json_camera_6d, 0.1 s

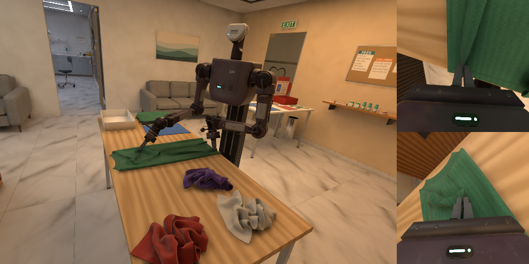R -376 108 1230, -60 79 -14, -17 5 98, 4. L 117 120 1377, 11 99 -1, -49 6 87, 4. Base. Camera 1423, 11 -93 -36
{"right": {"position": [-0.376, 0.108, 1.230], "rotation": [-0.785, -0.612, -0.101, -0.167, 0.053, 0.984], "gripper": 0.004}, "left": {"position": [0.117, 0.120, 1.377], "rotation": [-0.863, 0.095, -0.497, -0.493, 0.060, 0.868], "gripper": 0.004}, "base": [0.000, 0.000, 0.000]}

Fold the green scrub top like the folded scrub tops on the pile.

{"right": {"position": [-0.377, 0.106, 1.234], "rotation": [-0.785, -0.612, -0.100, -0.167, 0.053, 0.985], "gripper": 0.005}, "left": {"position": [0.117, 0.120, 1.377], "rotation": [-0.863, 0.095, -0.497, -0.493, 0.062, 0.868], "gripper": 0.000}, "base": [0.000, 0.000, 0.000]}
